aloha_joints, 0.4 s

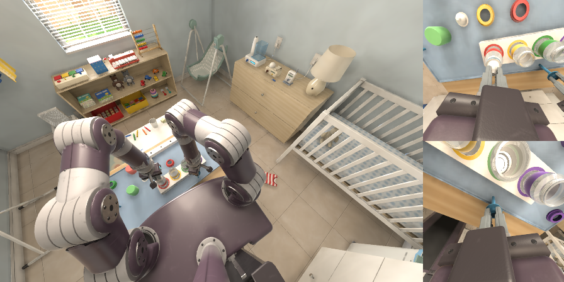R joints -20 32 55 100 1 -5 -29, 294 -104 112, -1 0 -100, 74 -67 0, 12. L joints -16 32 35 107 0 5 4, 356 103 173, 1 0 -100, -20 -98 0, 12. Torso joints 854. Base. Camera -1 -36 936, 46 -26 -85, -50 -87 0
[-0.277, 0.556, 0.618, 1.865, 0.007, 0.092, 0.072, 0.12, -0.352, 0.553, 0.953, 1.738, 0.021, -0.093, -0.508, 0.12, 0.854, 0.000, 0.000, 0.000]

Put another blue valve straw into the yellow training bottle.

[-0.277, 0.558, 0.618, 1.864, 0.001, 0.093, 0.078, 0.10, -0.352, 0.538, 0.950, 1.750, 0.019, -0.088, -0.507, 0.09, 0.854, 0.000, 0.000, 0.000]
